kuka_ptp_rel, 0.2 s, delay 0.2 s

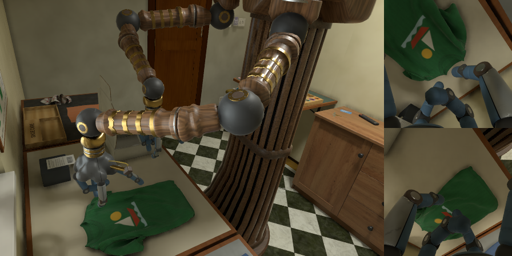R joints 13 85 -118 108 75 -65 2, 509 68 952, 1 0 -100, -13 99 0, 32, tips 0 -24 177, 146 0 157, 0 27 179, 26 0 113. L joints 44 72 -102 82 72 -76 -40, 742 274 936, 0 0 -100, -14 99 0, 32, tips 0 24 177, 146 0 157, 0 -27 179, 26 0 113. Torso joints 503. Base. Camera 759 968 1568, -38 -80 -47, -92 38 9

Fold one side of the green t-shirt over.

R: PTP_REL {A1 -0.10, A2 0.02, A3 -0.51, A4 3.66, A5 -1.81, A6 -0.69, A7 4.06}
R: GRIP(32.3)
L: PTP_REL {A1 -1.70, A2 0.01, A3 0.43, A4 -0.39, A5 0.06, A6 -0.30, A7 1.18}
L: GRIP(31.9)
